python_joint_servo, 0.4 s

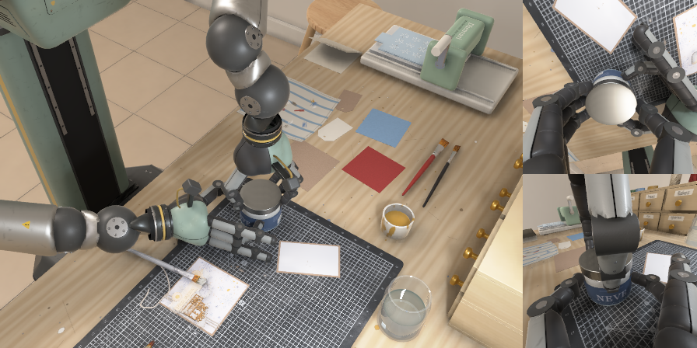R joints 43 59 -85 109 13 8 145, 556 -85 35, 57 80 -17, 82 -58 0, 63, tips 0 -46 145, 23 89 140, 0 35 139, -23 89 140. L joints 109 -11 -125 68 -62 32 -126, 564 -68 65, -2 3 -100, -46 -89 -2, 66, tips 0 44 145, 23 -32 146, 0 -39 146, -23 -33 146. Torso joints 621. Camera 918 -558 772, -40 55 -74, 81 59 0
right.servo_j([0.746, 1.036, -1.476, 1.894, 0.230, 0.133, 2.531])
right.gripper.move(0.063)
right.move_thumb(0.000, -0.046, 0.145)
right.move_index(0.023, 0.089, 0.140)
right.move_middle(0.000, 0.035, 0.139)
right.move_ring(-0.023, 0.089, 0.140)
left.servo_j([1.909, -0.192, -2.180, 1.194, -1.078, 0.563, -2.207])
left.gripper.move(0.066)
left.move_thumb(0.000, 0.044, 0.145)
left.move_index(0.023, -0.032, 0.146)
left.move_middle(0.000, -0.039, 0.146)
left.move_ring(-0.023, -0.033, 0.146)
torso.move(0.621)

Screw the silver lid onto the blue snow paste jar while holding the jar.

right.servo_j([0.756, 1.041, -1.476, 1.888, 0.212, 0.159, 2.535])
right.gripper.move(0.066)
right.move_thumb(0.000, -0.047, 0.146)
right.move_middle(0.000, 0.036, 0.143)
left.servo_j([1.906, -0.187, -2.166, 1.188, -1.092, 0.567, -2.166])
left.gripper.move(0.069)
left.move_thumb(0.000, 0.046, 0.145)
left.move_index(0.023, -0.034, 0.146)
left.move_middle(0.000, -0.041, 0.146)
left.move_ring(-0.023, -0.035, 0.146)
